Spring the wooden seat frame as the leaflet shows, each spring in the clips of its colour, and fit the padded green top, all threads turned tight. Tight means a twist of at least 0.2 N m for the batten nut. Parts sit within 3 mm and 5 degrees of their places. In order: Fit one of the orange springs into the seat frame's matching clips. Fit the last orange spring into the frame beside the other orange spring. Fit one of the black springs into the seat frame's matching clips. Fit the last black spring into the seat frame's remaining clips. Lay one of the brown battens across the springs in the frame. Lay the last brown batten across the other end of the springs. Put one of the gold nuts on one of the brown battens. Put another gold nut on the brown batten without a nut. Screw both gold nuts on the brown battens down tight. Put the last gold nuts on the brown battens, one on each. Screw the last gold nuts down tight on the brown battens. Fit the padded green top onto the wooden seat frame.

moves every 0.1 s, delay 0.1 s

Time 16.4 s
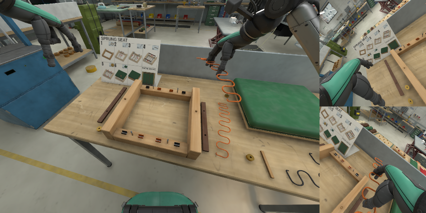C547 R555553351481598492498508600074t515500625i523593625m507587626r490543556l478542551e608549273 L425535338499600499487499401096t515512623i523394624m506394625r490460566l478461560e383541262 E500538

B478491437
R499499499 B481493445
B485494458
B491497475
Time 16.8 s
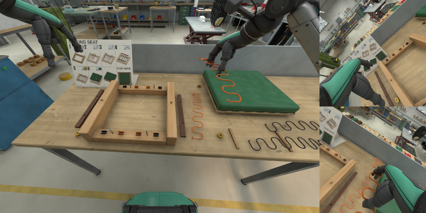C546 R555553351481598492498508600074t515500625i523592625m507587626r490543556l478542551e606550276 L425535338499600500487499401096t515512623i523394624m506394625r490460566l478461560e382541262 E500538

hold
hold
L498501502500500499500
hold
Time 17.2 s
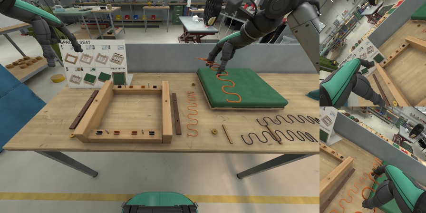C547 R555553351481598492498508600074t515500625i523592625m507587626r490543556l478542551e609550273 L425535338499600500487499401096t515512623i523394624m506394625r490460566l478461560e384541262 E500538

hold
hold
hold
hold
